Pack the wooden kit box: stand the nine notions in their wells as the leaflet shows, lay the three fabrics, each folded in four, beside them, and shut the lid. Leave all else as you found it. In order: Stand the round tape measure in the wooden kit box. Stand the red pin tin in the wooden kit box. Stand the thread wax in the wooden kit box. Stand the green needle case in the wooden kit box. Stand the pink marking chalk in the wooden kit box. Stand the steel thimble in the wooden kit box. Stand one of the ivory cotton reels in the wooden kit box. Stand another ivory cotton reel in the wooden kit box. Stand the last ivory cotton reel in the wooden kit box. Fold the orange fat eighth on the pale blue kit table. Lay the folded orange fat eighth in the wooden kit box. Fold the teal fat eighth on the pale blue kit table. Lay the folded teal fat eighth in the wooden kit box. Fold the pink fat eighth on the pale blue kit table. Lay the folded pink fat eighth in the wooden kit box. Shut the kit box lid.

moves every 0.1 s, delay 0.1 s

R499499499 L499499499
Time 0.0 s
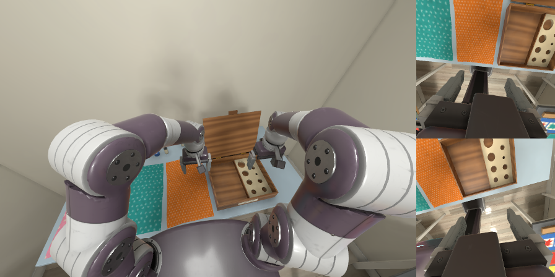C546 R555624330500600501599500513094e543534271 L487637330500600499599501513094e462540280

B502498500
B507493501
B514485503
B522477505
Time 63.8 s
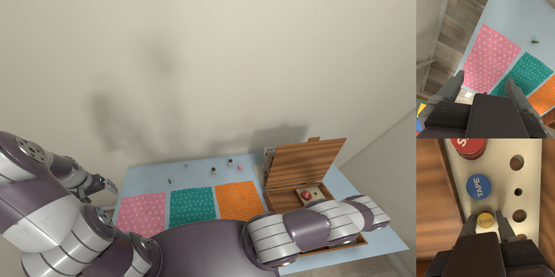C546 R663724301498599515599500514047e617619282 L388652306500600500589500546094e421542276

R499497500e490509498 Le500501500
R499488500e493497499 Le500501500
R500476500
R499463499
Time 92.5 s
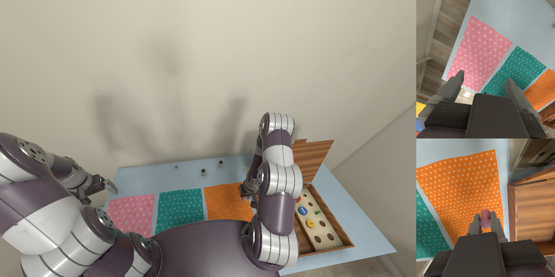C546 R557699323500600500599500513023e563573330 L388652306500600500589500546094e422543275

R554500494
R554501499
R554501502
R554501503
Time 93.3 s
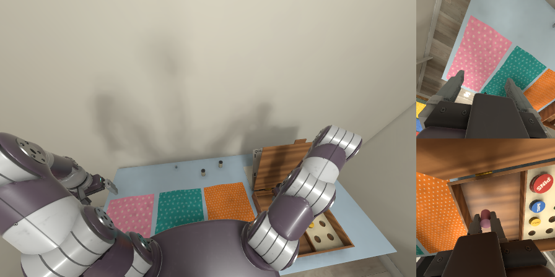C546 R601700322500600500599500513023e594575312 L387652306500600500589500546094e422543275

R556500503
R556500502
R556501502
R555501503
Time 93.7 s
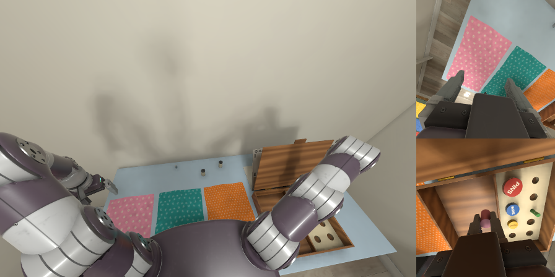C546 R624700323500600500599501513023e603581306 L387652306500600500589500546094e422543275

R555500503
R555501503
R553506503
R549511503
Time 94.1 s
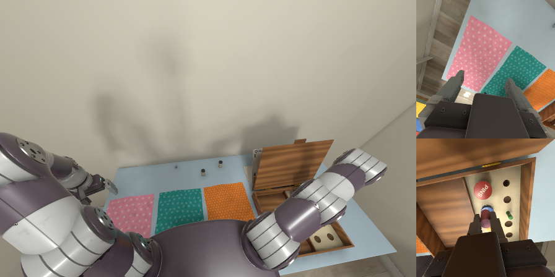C546 R646701324499600500599501513023e610592303 L387652306500600500589500546094e422543275

R535518502
R521524501
R509527500
R503525500
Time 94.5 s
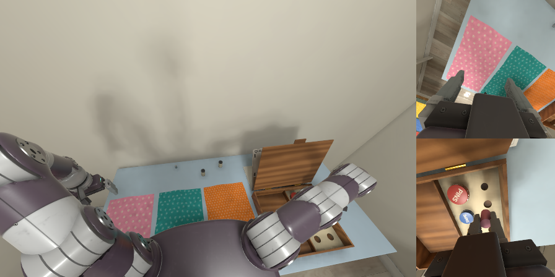C546 R659711325500600500599500513023e613608301 L387652306500600500589500546094e421543275

R499521500
R499516500
R499508500
hold
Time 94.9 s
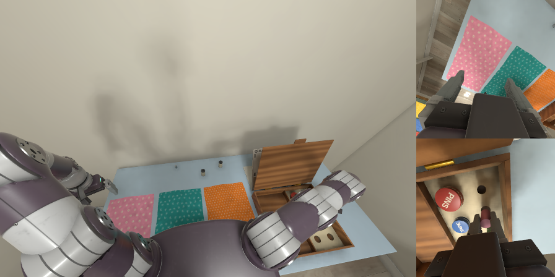C546 R659718325500600500599500513023e613615302 L387652306500600500589500546094e422543275

hold
hold
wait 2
R499498499
hold
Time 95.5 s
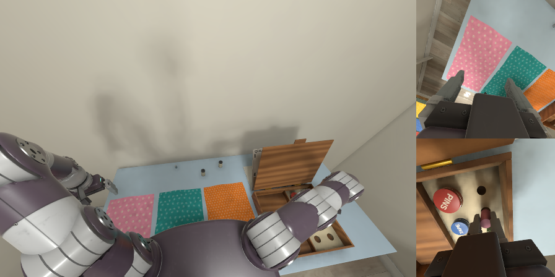C546 R659718325500600500599500513023e613614302 L387652306500600500589500546094e422543275

hold
hold
R499500500
R500501501
R500502501
